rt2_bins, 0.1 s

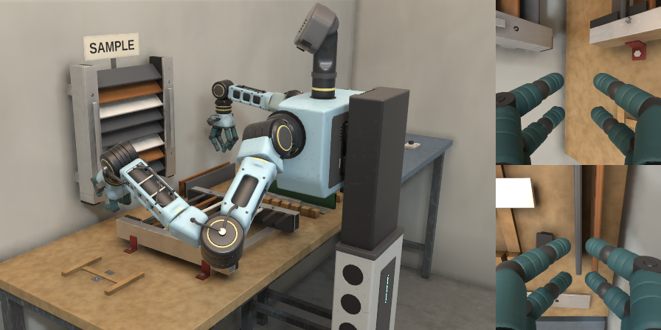R 626 -330 139, 0 0 -100, 100 0 0, 12, tips 19 -14 131, 19 14 131, -19 14 131, -19 -14 131. L 457 385 190, 64 -40 -65, -71 -1 -70, 26, tips 19 21 131, 19 -21 131, -19 -21 131, -19 21 131. Base. Camera -602 1305 694, 54 -79 -29, -82 -57 1

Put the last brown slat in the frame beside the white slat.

0 128 128 119 128 128 128 228 128 128 128 128 128 128 128 128 128 128 128 128 128 128 128 128 128 128 196 128 128 128 128 128 128 128 128 128 128 128 128 128 128 128
